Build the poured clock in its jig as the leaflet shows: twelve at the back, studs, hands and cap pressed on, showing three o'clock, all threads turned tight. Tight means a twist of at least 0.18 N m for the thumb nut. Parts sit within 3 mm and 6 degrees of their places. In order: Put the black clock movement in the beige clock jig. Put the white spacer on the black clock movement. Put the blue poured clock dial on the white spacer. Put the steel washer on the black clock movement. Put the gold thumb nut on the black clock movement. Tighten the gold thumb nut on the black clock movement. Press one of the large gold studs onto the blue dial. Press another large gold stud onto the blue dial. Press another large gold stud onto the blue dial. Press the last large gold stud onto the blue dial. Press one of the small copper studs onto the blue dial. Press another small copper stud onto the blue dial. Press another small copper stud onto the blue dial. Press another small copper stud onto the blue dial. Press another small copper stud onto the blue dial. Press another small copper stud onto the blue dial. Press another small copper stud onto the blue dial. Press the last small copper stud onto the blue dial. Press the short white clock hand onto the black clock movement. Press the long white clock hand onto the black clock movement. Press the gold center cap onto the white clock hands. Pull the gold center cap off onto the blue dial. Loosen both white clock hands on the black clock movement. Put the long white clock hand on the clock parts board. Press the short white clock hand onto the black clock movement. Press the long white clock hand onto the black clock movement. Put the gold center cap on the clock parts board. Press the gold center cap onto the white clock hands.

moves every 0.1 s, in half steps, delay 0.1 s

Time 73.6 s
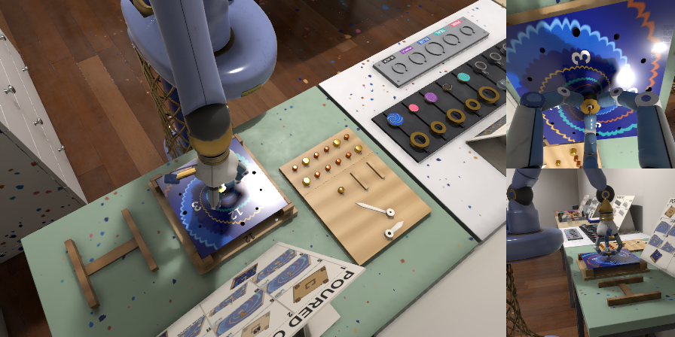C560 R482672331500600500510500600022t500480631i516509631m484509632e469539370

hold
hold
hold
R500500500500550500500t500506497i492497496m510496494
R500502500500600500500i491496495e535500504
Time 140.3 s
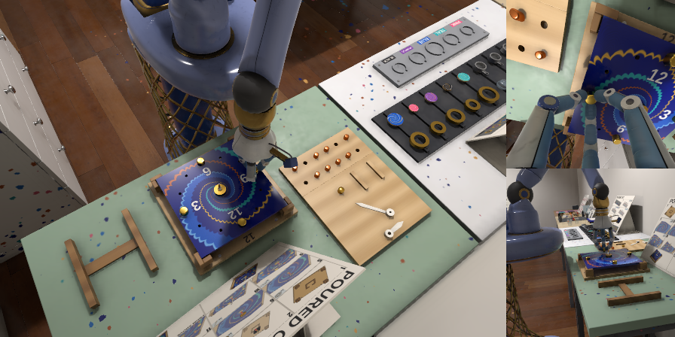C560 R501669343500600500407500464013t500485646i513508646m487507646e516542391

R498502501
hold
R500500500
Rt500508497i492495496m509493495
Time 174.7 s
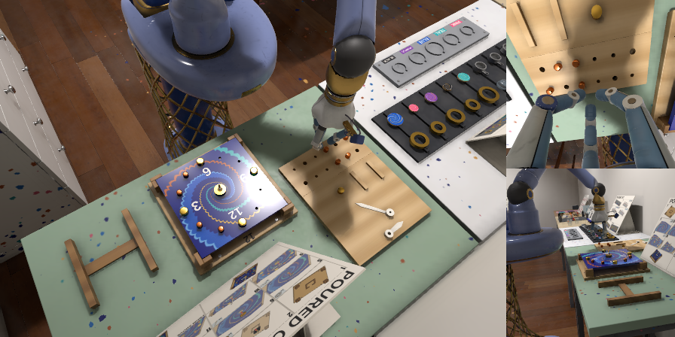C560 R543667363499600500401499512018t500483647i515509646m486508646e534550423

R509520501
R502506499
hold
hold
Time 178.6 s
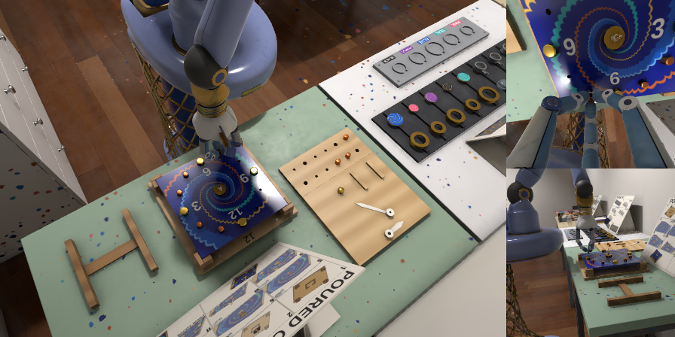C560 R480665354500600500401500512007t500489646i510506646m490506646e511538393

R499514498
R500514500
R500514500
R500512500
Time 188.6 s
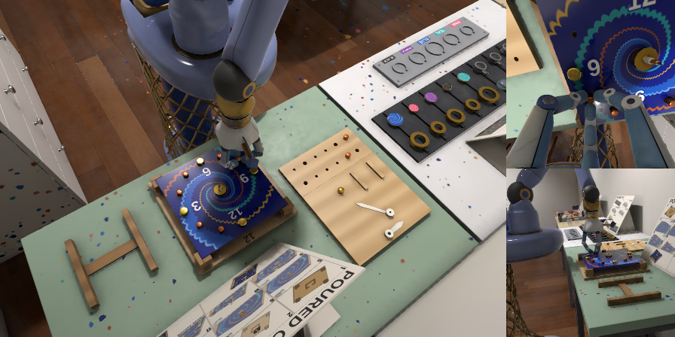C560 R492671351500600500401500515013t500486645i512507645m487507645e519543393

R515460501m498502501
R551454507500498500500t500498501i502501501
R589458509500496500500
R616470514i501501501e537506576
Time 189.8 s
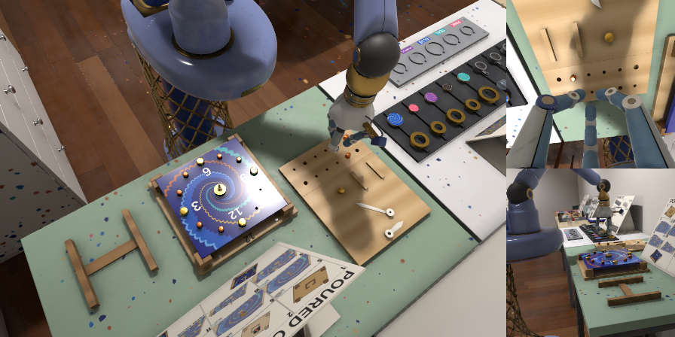C560 R553664358499600500400499509019t500483647i515509646m485509646e536552423

R531548505e520532491
R511528501
hold
hold
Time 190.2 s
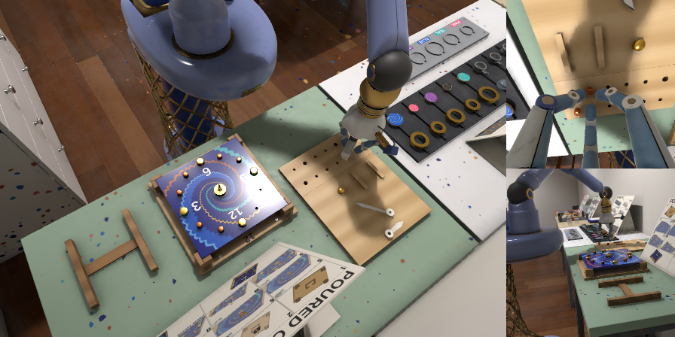C560 R560672359499600500400499509019t500483647i515509646m485509646e542560422

hold
hold
R499512498
R501522497t500503500i498499500m501499500
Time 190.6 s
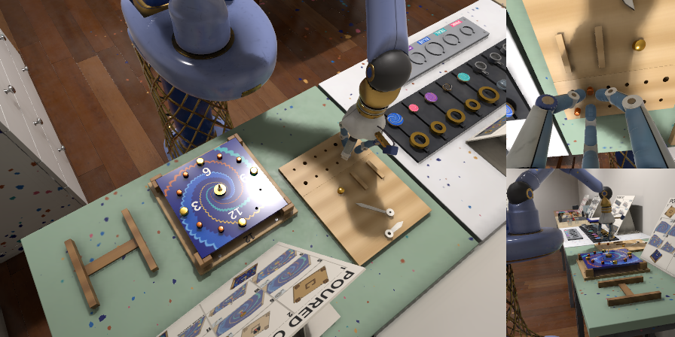C560 R560672359500600500400500509019t500483647i515509646m485509646e541560422

R501522497t500505500i496498500m503498500
R500518500t500505500
R501512502t500504500i496498500m503498500
R500504500t500501500i499499500
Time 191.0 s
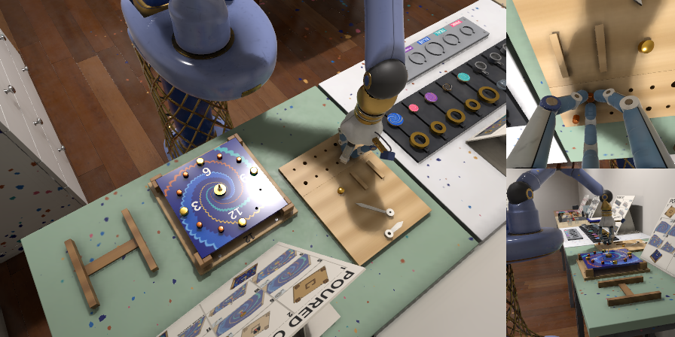C560 R560677359500600500400500509011t500487647i512507647m487507646e543563420

Rt500503498i496498498m504498498
Rt500506496i492495495m508496495
Rt500507496i491495495m508495495
Rt500506497
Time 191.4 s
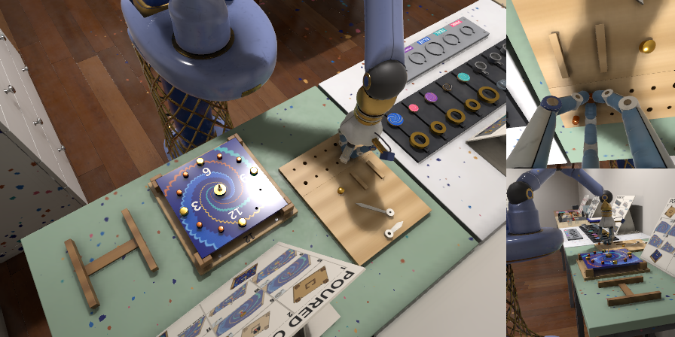C560 R560677359500600500400500509008t500489646i511506646m489507646e543563420

R500496500
R500482500m508496496
R493464498t500506497
R470448486m508495496
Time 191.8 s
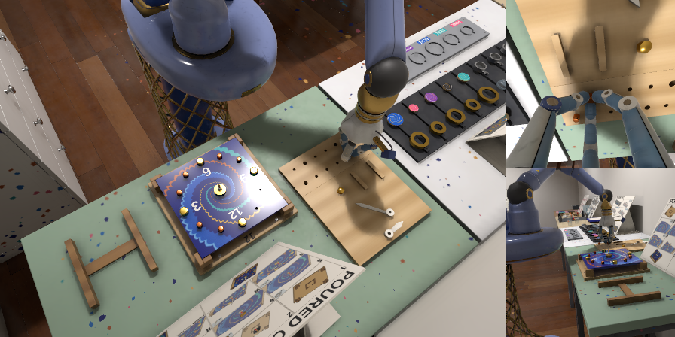C560 R560674358500600500400500509007t500489645i510506646m489506645e542562420

R445442473i491495495
R420454460t500507497m509495495e472462477
R403472451e474470464
R396486449e475478453
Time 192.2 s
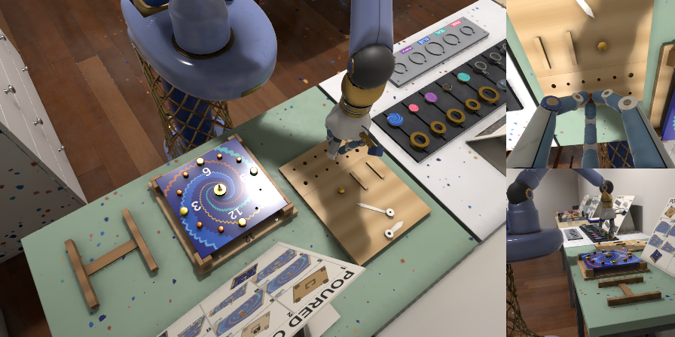C560 R546664352500600500400500509007t500489646i510506646m489506645e537553418

R393494448e474482445
R393498446e474488439
R393500448e474494437
R403504453498500501500e475498441
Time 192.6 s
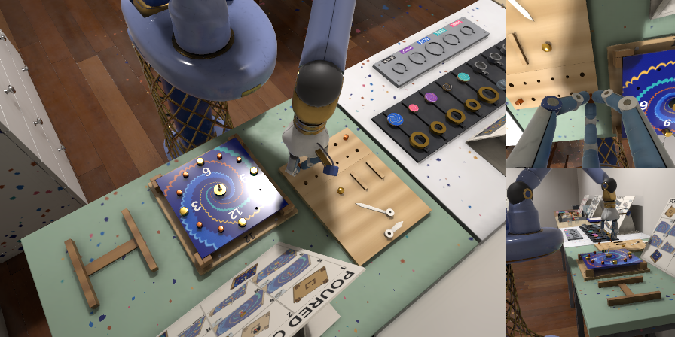C560 R523663341500600501400500509007t500489646i510506646m489506645e531549406

R411506457e476502445
R433508469
R458510480
R481508492
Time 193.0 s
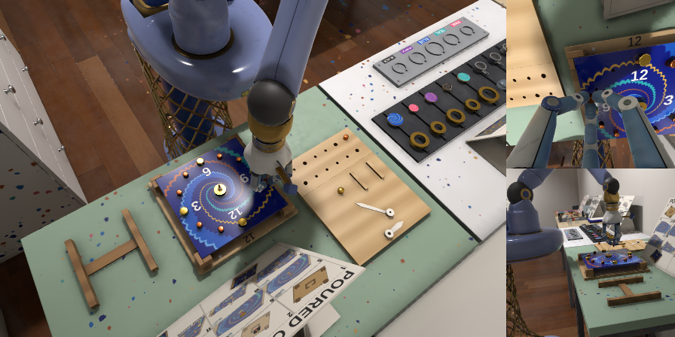C560 R506664333501600500400501509007t500489646i510506646m489506645e525549393

hold
R500500500
hold
hold
hold
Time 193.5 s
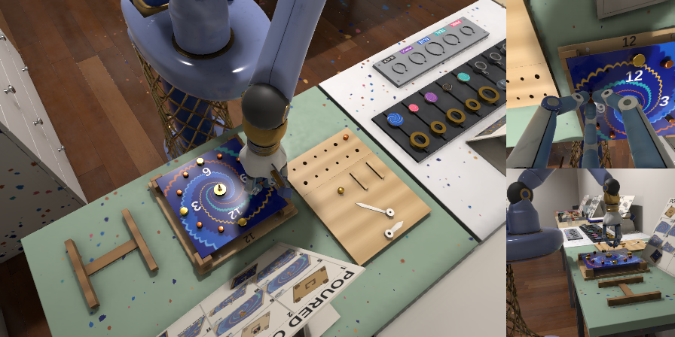C560 R505665332500600500400500509007t500489646i510506646m489506645e525550391

hold
R500506500
R500512500
R499514498
R499514498
R500514500
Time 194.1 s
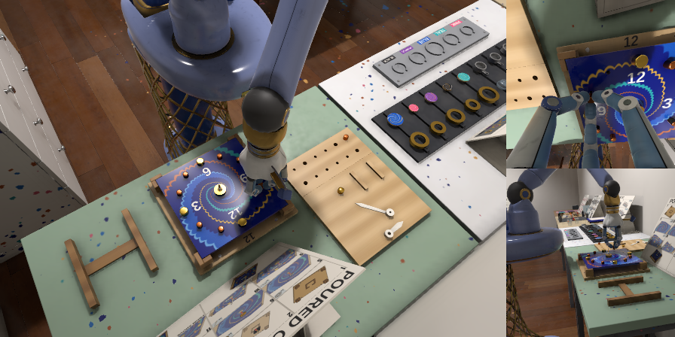C560 R505667332500600500400500509007t500489646i510506646m489506645e525551390

R501512502
hold
hold
hold
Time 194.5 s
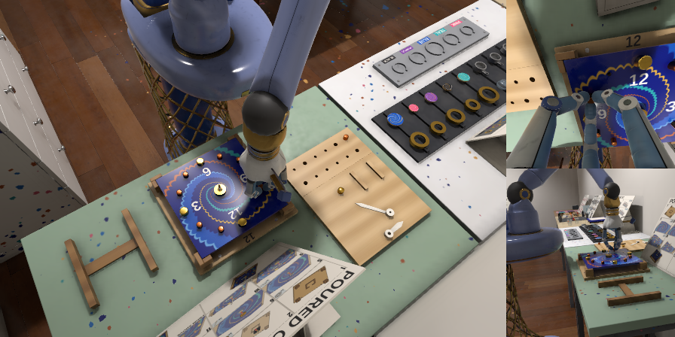C560 R505669332500600500400500509007t500489646i510506645m489506645e525552389

hold
R500502500t500509496i487494493m512492493
R499508498t500518490i477488484m522486484
R499514498t500525483i469483473m531482473
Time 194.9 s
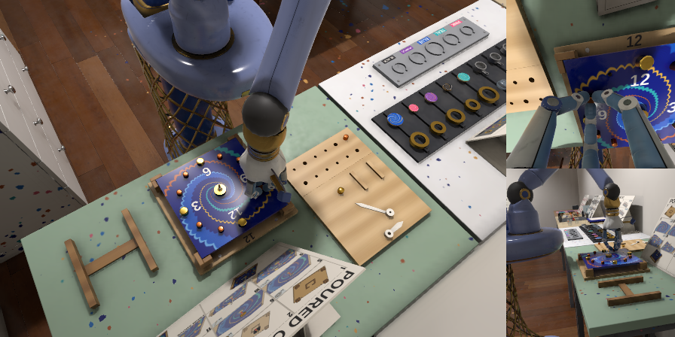C560 R505670332500600500400500509007t500489646i510506646m489506645e526553389

R498518501
R498518501t500525483
R500514500t500519488i477487482m525486482
R500506500t500507497i491495496m509495496
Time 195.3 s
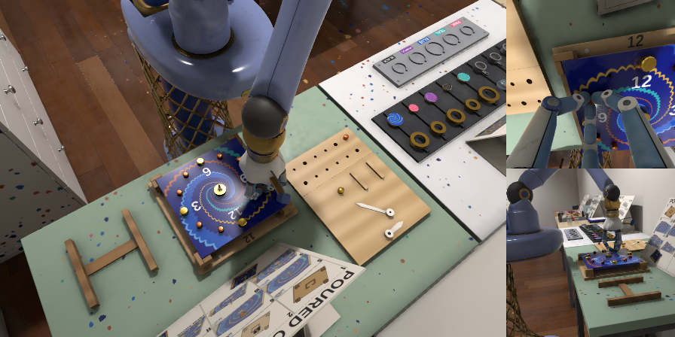C560 R505671332500600500400500509005t500491645i508505644m489505644e526553388

R500498500t500499500i500500501m500500501
R500496500t500499500i501500500m499500500
Rt500498499i501501499m499501499
Rt500498499i501501499m499501499
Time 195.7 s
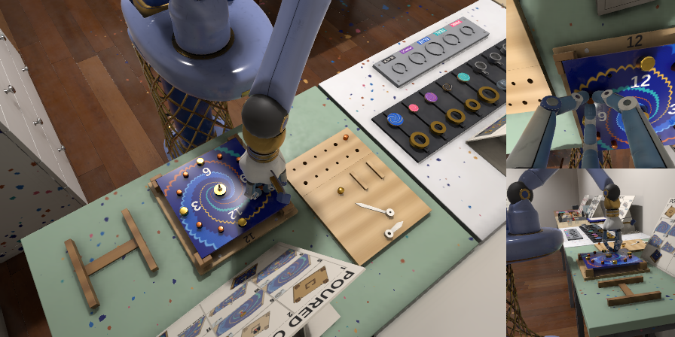C560 R505671332500600500400500509010t500488646i510506646m487506646e525553389

Ri501501499
Rt500499500
hold
R500496500
R501482502
R506468506500498500500t500499500
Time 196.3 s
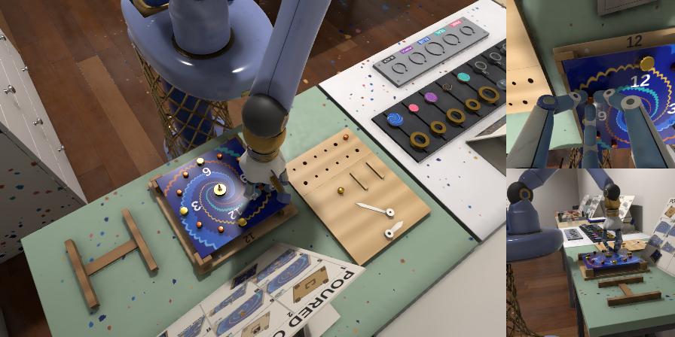C560 R505670332500600500400500509012t500486645i511507644m486507645e525553389

R530458522t500498501i502501501m500501501
R557456541500496500500t500497501i503501501m499501501
R577466557i503501502e519480578
R588480564503496501500t500498501m499501501e523490579
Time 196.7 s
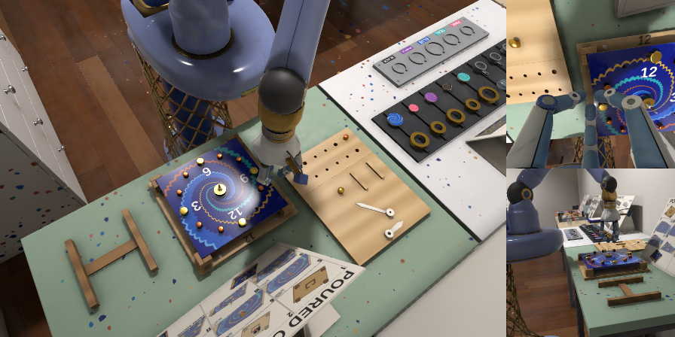C560 R511662337500600499400501507015t500485646i513508645m486508646e525547398

R593488569503496501500i502501501e520496577
R593494567500496500500e517500572
R593500567500496500500e515504567
R593506569502494499500e515510560
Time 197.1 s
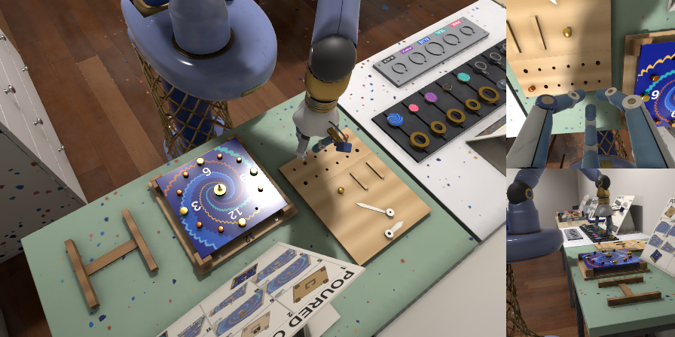C560 R533659353500600499400500503019t500483647i515509646m485509646e530545415

R593514567e518516555
R588522566502496499500e520522548
R577534557501496497500e524528536
R563546547501496497500e527534525
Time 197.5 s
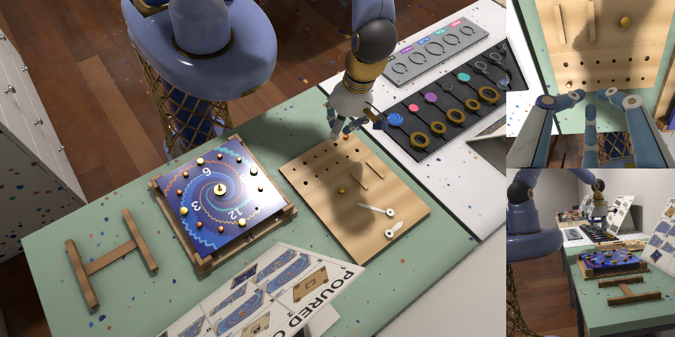C560 R553663367499600500400499500019t500483647i515509646m485509646e534549428

R539546530e522530510
R519538513499498498500e514522498
R505522503
R500506500
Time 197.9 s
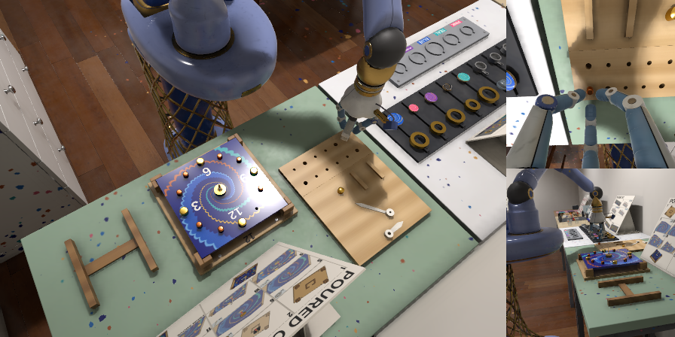C560 R561672373500600500400500498019t500483647i515509646m485509646e539556431

hold
R499498498500500500500
hold
R500500500
hold
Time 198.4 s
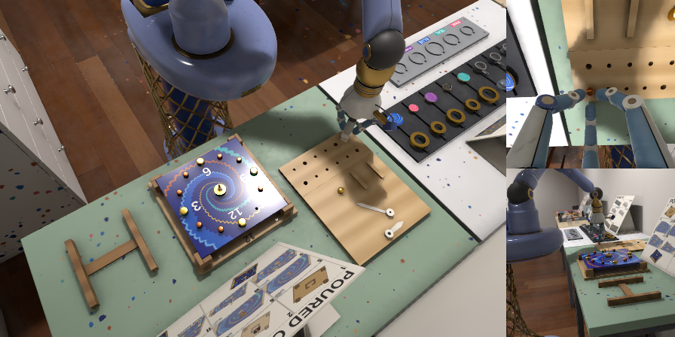C560 R561672373500600500400500498019t500483647i515509646m485509646e539556431

hold
R500510500
R500520500t500503500i498499500m502499500
R500524500t500505500i496498500m504498500
R500520500t500505500
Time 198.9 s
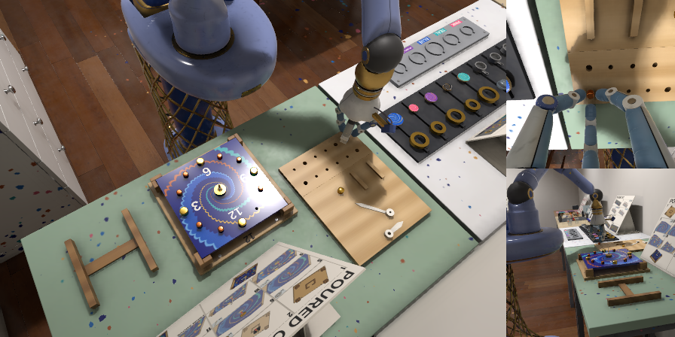C560 R561675373500600500400500498017t500484647i515509646m486508647e540557430

R500510500t500504500i496497500m504497500
Rt500502499i498498499m502498499
R498500501t500505498i494496497m506496497
Rt500506497i493496496m508496496
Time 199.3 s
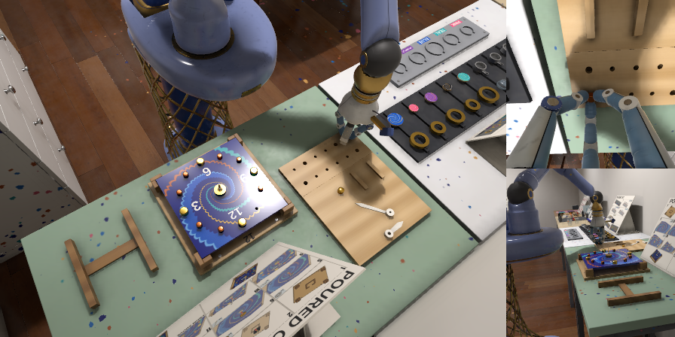C560 R561677373500600500400500498010t500488647i512506647m489506647e541559430

Rt500507497i492496496
Rm507496496
R499498498m507496496
R499482498i492496496
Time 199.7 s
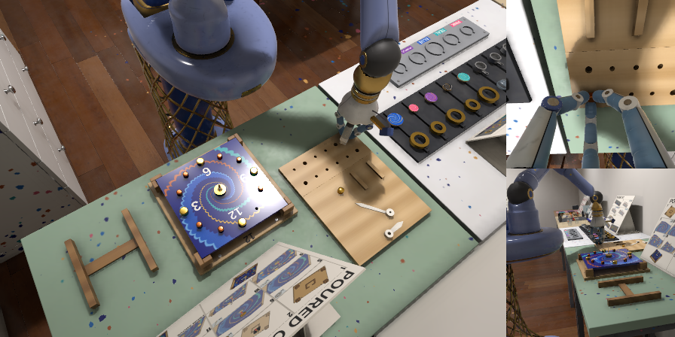C560 R561677373500600500400500498008t500489646i511506646m490506646e541559430

R494464494m508495496
R471452474
R445452452
R426464433t500507497i491495495m509495495
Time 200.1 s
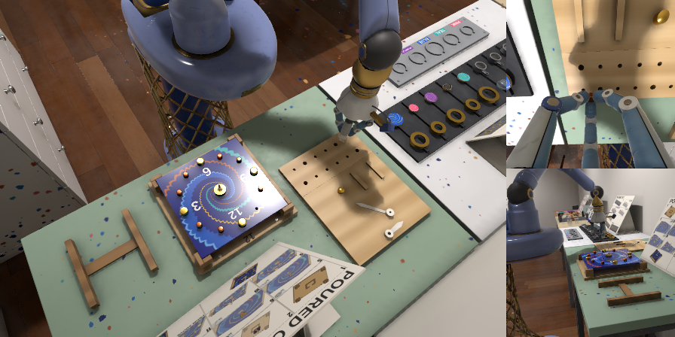C560 R558670370500600500400500498007t500489646i511506646m490506646e538554429

R414476422t500508496i490494494m510494494e484482444
R409486420e488492437
R409492420
R409496420
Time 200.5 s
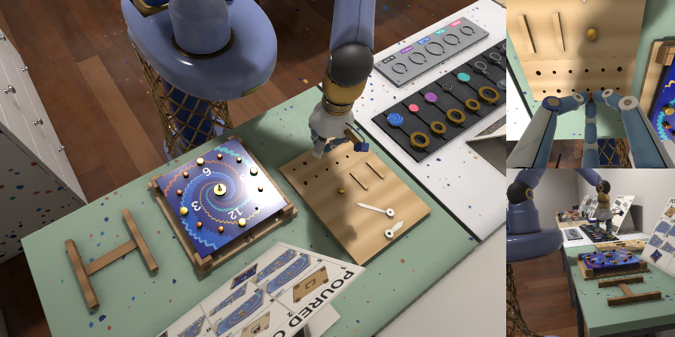C560 R538664352500600500400501498007t500489646i511506646m490506646e534550417

R409498420
R411500419
R412502421e481516426
R415502424
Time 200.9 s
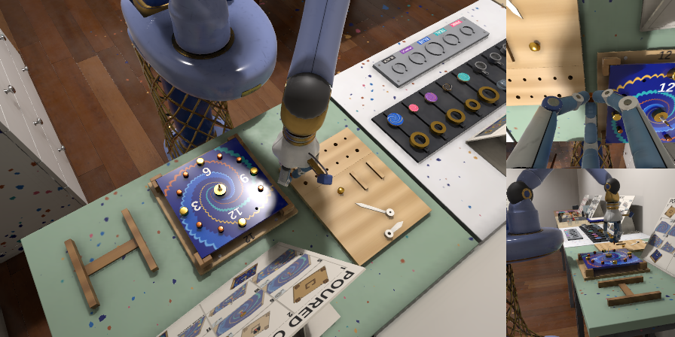C560 R518664335500600501400500498007t500489646i511506646m490506646e529550400

R424502432
R442504449
R462506466
R483502485
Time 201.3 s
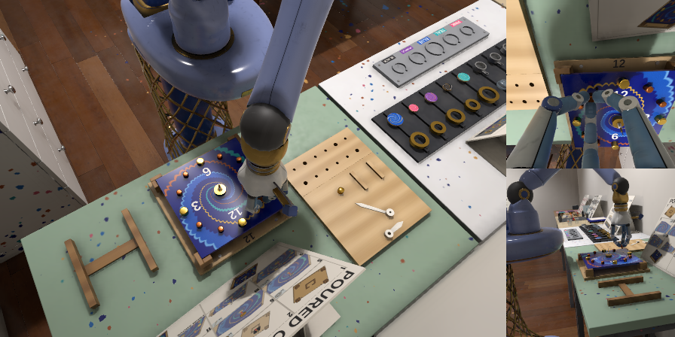C560 R503665322500600501400500498007t500489646i511506646m490506646e524554385

hold
hold
hold
hold
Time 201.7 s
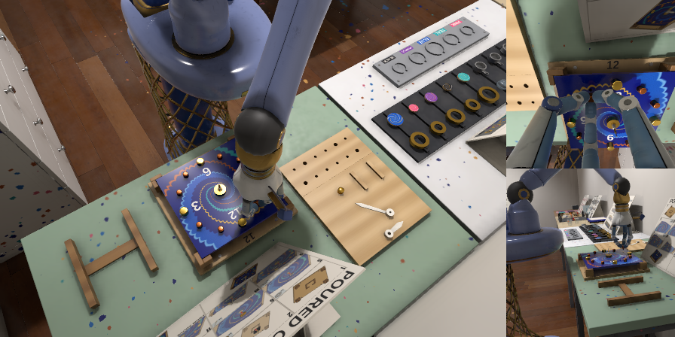C560 R502665320500600500400500498007t500489646i511506646m490506646e523554383

R500500500
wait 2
R500506500
R501512502
R500514500
R500514500
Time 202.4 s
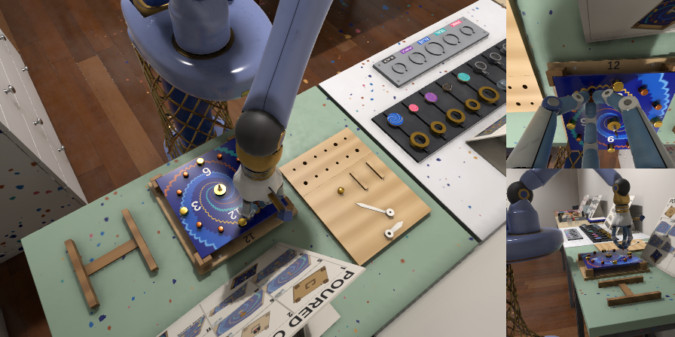C560 R502666321500600500400500498007t500489646i511506646m490506646e523555383

R500512500
R500512500
hold
hold
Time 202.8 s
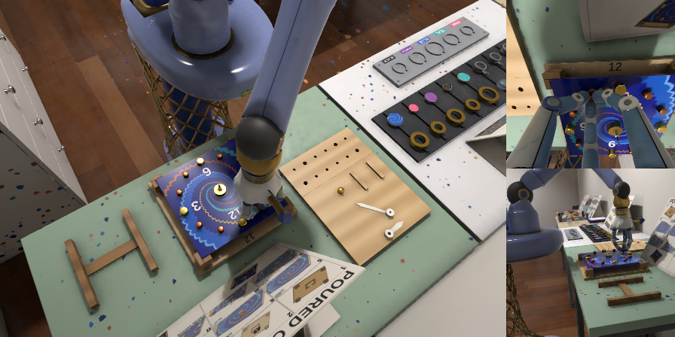C560 R502669321500600500400500498007t500489646i511506646m490506646e523557381

hold
R500504500t500514492i482490489m518489488
R500508500t500523485i472484478m528483477
R500514500t500526481i468482472m532481471
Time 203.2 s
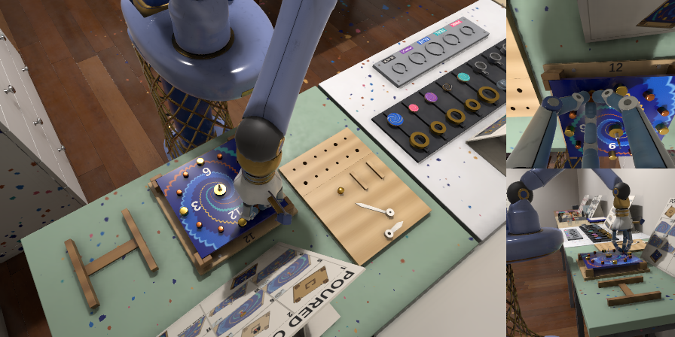C560 R502670321500600500400500498006t500490646i510506646m490506646e523557381

R498520501t500526482
R498520501m531482473
R498516501t500520488i475486481m525486481
R500508500t500507496i491495495m509495495
